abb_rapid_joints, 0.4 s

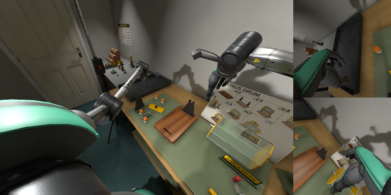R joints 100 20 -86 90 -117 84 -110, 545 18 349, 0 0 -100, 100 0 0, 96, tips 15 -12 123, 21 106 124, 4 106 125, -13 107 122, -28 104 102. L joints 55 28 -14 53 8 -69 6, 659 472 193, -7 27 -96, -96 -29 -1, 32, tips 15 -23 125, 24 -70 125, 6 -70 126, -10 -41 66, -22 -39 60. Torso joints 339. Base. Head 34 36. Camera 91 49 608, 64 45 -62, 56 -83 -2
T_ROB_R: MoveAbsJ [100.0,19.9,-85.7,89.6,-117.5,84.1,-110.0], vmax, fine, tool0;
T_ROB_R: g_MoveTo 96.0;
T_ROB_R: Set_thumb [15.0,-12.0,123.1];
T_ROB_R: Set_index [21.1,105.6,124.2];
T_ROB_R: Set_middle [4.0,106.3,125.3];
T_ROB_R: Set_ring [-12.5,106.7,121.6];
T_ROB_R: Set_little [-28.1,104.4,102.2];
T_ROB_L: MoveAbsJ [55.2,27.8,-13.6,53.4,8.0,-69.3,6.2], vmax, fine, tool0;
T_ROB_L: g_MoveTo 31.8;
T_ROB_L: Set_thumb [14.6,-23.3,124.7];
T_ROB_L: Set_index [24.0,-69.9,125.4];
T_ROB_L: Set_middle [6.3,-70.3,125.6];
T_ROB_L: Set_ring [-10.0,-40.5,66.1];
T_ROB_L: Set_little [-21.5,-39.1,59.8];
Set_torso [339.1];
Set_base [0.0,0.0,0.0];
Set_head [33.8,36.5];

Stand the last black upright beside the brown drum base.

T_ROB_L: MoveAbsJ [46.1,28.1,-10.2,68.2,0.9,-81.0,25.9], vmax, fine, tool0;
T_ROB_L: g_MoveTo 31.9;
T_ROB_L: Set_thumb [14.7,-23.1,124.7];
T_ROB_L: Set_index [23.9,-70.0,125.3];
T_ROB_L: Set_middle [6.3,-70.4,125.6];
T_ROB_L: Set_ring [-10.1,-40.5,65.7];
T_ROB_L: Set_little [-21.2,-39.2,59.3];
Set_base [-0.2,0.0,0.0];
